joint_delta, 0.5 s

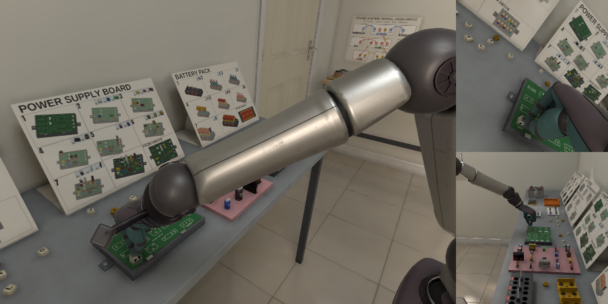R joints -32 33 11 86 -54 39 75, 578 328 831, 9 -1 -100, 100 1 9, 0, tips 14 40 124, 17 51 125, 7 43 71, -10 40 63, -21 39 57. Torso joints 483. Base. Camera 182 514 1251, 58 -68 -45, -76 -65 2

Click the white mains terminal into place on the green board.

R496507494506492492513500t503525490i505474488m500500494r500501495l500502496 B500500500
